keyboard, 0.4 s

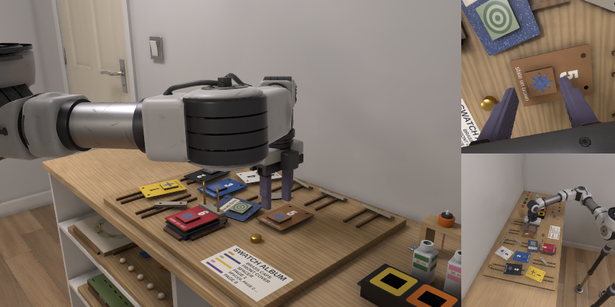R 88 375 808, 0 100 0, 76 0 65, 50. Base. Camera 448, -1 32 95, 100 2 0

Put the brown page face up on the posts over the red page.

> d5 f22 s2
